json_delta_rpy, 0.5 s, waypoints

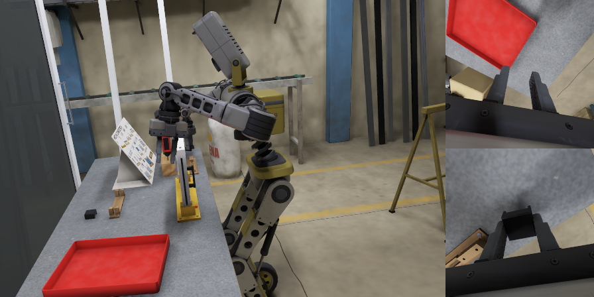R 261 -592 791, 1 0 -100, -44 -90 -1, 40. L 364 402 1063, 21 13 -97, -96 -16 -23, 32. Base. Camera 314 1518 1436, -11 -95 -31, -99 14 -8

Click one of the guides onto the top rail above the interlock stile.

{"right": {"position": {"x": 58.5, "y": 60.7, "z": 166.7}, "rotation": {"roll": 0.1, "pitch": 0.3, "yaw": 31.6}, "grip": 0.28}, "left": {"position": {"x": 0.2, "y": 0.1, "z": -0.1}}}
